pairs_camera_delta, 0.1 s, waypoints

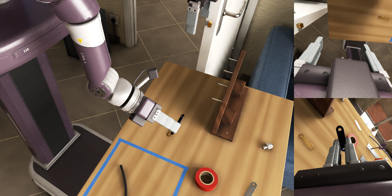R 70 75 702, 79 51 32, 31 11 -94, 15. L 155 -233 778, -1 66 75, -53 64 -56, 94. Base. Camera 702, 1 -66 -75

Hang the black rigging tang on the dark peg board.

R: position x=+38 y=-39 z=+37 rotation rx=+11.7 ry=+24.6 rz=-5.3 grip=-15 | L: position x=+0 y=+0 z=+0 rotation rx=+0.0 ry=+0.0 rz=+0.0 | base forward=+0 left=-1 turn_left=+0.1
